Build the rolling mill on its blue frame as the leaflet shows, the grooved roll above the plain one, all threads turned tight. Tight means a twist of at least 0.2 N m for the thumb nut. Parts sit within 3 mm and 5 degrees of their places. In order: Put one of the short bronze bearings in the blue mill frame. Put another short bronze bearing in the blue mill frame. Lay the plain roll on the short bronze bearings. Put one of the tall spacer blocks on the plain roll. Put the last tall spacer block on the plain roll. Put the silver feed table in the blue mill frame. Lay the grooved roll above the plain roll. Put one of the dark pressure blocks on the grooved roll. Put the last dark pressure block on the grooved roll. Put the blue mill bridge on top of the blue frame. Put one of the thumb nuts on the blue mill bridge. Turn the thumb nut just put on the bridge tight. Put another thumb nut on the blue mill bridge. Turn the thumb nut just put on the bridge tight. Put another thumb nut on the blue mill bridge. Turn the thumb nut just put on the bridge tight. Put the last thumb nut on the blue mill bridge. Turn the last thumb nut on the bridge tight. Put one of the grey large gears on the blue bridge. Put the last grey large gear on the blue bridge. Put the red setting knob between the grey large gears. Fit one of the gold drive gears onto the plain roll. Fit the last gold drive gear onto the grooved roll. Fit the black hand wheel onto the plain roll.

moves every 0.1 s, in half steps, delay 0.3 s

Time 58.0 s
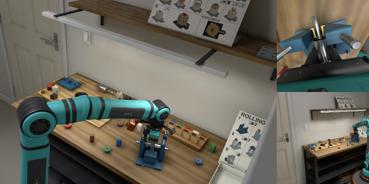C532 R538742499500600500477500403042

hold
R498492500
R498496500
R498498500
hold
R498500500500500500510
R498498500500500500509
hold
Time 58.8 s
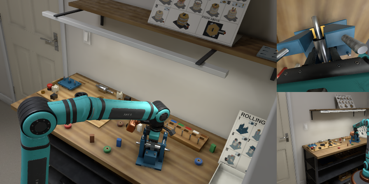C532 R538743499500600500477500403042

hold
R496496499
R496482499
R496460499
R498430500
R498406500
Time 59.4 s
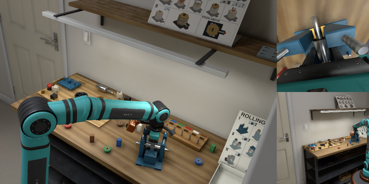C532 R538743499500600500477500403051

R498392500
R497386504
R488388525498498498500
R478396551499496496500
R462420591499492494500
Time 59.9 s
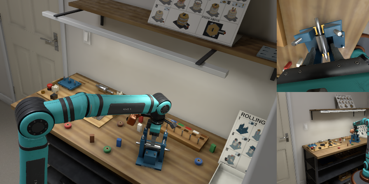C532 R538729499500600500477500403051

R449446624499490494495
R440470645499488492500
R437486652499488492500
R436500656499488490500
R436512656499488492500
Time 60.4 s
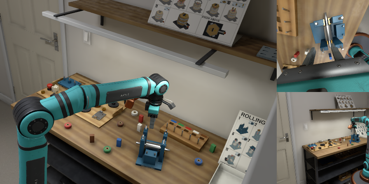C532 R533711511502600499481500402046

R436518656499488492500
R438522657501488492500
R438524657501488490500
R438524657501488490500
R436526656501488490500
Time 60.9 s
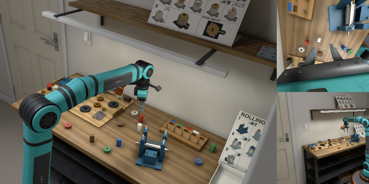C532 R521711542509600498489499401046

R436526656501488492500
R437526654501488492500
R439528655501488492500
R439534653501488490500
R441542653501488490500
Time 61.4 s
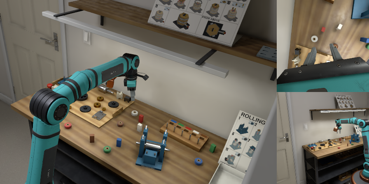C532 R508716574516599499497499400046

R441550649501488490500
R444558645503488492500
R448564630503488494500
R458566609503490494500
R471560571
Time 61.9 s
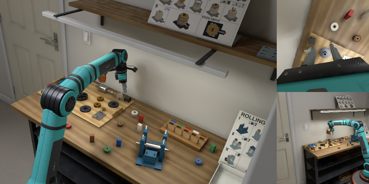C532 R496723605522598500505499400046

R485552536
R494532511
R498516502
hold
R500500498
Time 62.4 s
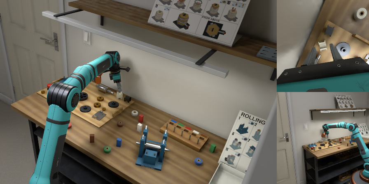C532 R487736626526597502511499401046

hold
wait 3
R503496494
hold
hold
hold
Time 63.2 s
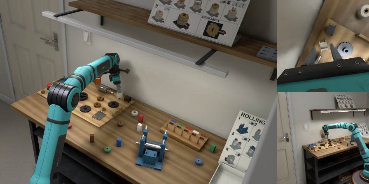C532 R487739626526597503511500401046

hold
R501516496
R501534496
R501544496
R500540498
R498526498
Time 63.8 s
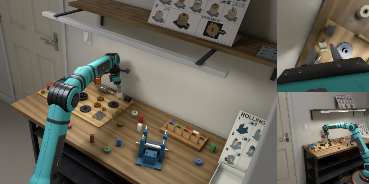C532 R488739626526597503511500401046

R498512498500500500460
R498502498500500500460
R500498498500500500460
R500498498500500500490
R500494498500500500490
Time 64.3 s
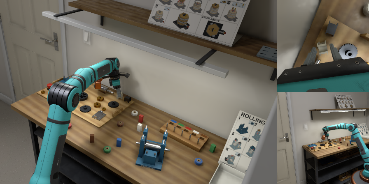C532 R488746626526597503511500401043

R501478496500500500490
R503458492500502500500
R513434470500510500500
R527422443500522500500
R544414406500538500500
R558412379500550500500
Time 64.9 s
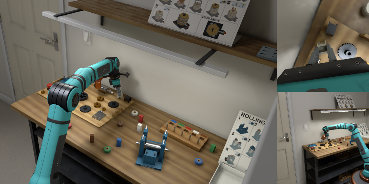C532 R488744626526597502511500401027

R567418360500558500500
R571424351500560500500
R572434345500562500500
R574442341500564500500
R574450339498566500500
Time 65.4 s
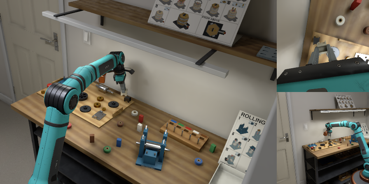C532 R497728608525597496485500401027

R574454339498566500500
R574456339498566500500
R574456339498566500500
R574456339498566498500
R574456339498566500500
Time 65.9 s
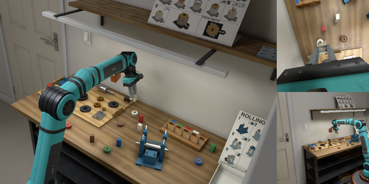C532 R512717577521597486443500418027

R573456339498566500500
R574458341498566500500
R574464341498566500500
R574470339498568498500
R573482339498568500500
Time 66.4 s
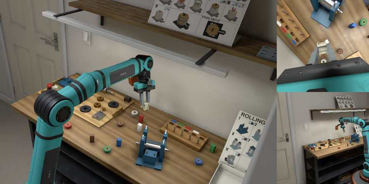C532 R527708545512597478412500452027

R572492343498566500500
R566504354498560500500
R557512375498552498500
R539524413498536498500
R522534451498520500500
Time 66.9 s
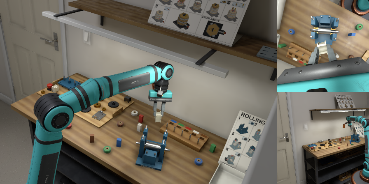C532 R543703513500597475400499497027

R509530479
hold
hold
hold
hold
